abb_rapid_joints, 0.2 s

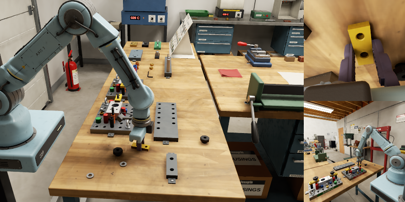R joints 1 42 2 110 -11 32 8, 548 9 4, 0 0 -100, -22 -98 0, 24. Torso joints 569. Base. Camera 617 -812 600, -4 89 -45, 100 5 2
MoveAbsJ [0.6,42.1,2.1,109.8,-10.8,32.4,7.6], vmax, fine, tool0;
g_MoveTo 23.7;
Set_torso [568.7];
Set_base [0.0,0.0,0.0];

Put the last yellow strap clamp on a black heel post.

MoveAbsJ [-2.1,38.8,-0.5,110.9,-8.0,34.8,14.1], vmax, fine, tool0;
g_MoveTo 0.0;
Set_base [0.0,-0.1,0.0];
